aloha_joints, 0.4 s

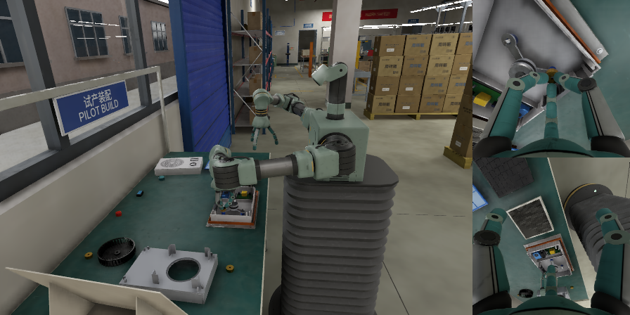R joints 101 75 -80 133 -120 129 65, 325 -344 1044, 1 1 -100, -63 78 0, 142, tips 0 -82 147, 71 41 146, -71 41 146. L joints 86 16 -97 96 -125 99 121, 478 19 873, 0 0 -100, 33 95 0, 11, tips 0 14 147, 11 -7 146, -12 -6 147. Torso joints 358. Base. Camera 257 1143 1545, 13 -92 -36, -99 -12 -3
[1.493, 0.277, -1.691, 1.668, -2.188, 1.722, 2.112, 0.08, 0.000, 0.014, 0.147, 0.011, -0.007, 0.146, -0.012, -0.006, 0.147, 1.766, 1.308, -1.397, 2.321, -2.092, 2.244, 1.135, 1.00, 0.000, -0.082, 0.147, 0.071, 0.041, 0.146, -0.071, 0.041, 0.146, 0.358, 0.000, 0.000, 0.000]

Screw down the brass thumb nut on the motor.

[1.387, 0.286, -1.550, 1.670, -2.350, 1.881, 2.998, 0.00, 0.000, 0.012, 0.146, 0.010, -0.004, 0.145, -0.007, -0.001, 0.144, 1.767, 1.309, -1.397, 2.323, -2.091, 2.244, 1.135, 1.00, 0.000, -0.082, 0.146, 0.071, 0.041, 0.146, -0.071, 0.041, 0.146, 0.358, 0.000, 0.000, 0.000]
